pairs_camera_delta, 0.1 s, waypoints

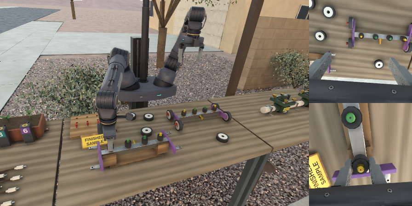R -194 185 767, -7 88 47, 29 47 -83, 31. L 193 -239 966, -6 88 47, 93 -11 34, 110. Base. Camera 641, 6 -88 -47

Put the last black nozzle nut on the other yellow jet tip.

R: position x=+0 y=+1 z=+1 rotation rx=-1.9 ry=+23.9 rz=+12.9 grip=-31 | L: position x=+0 y=+0 z=+0 | base forward=+1 left=+0 turn_left=+0.0
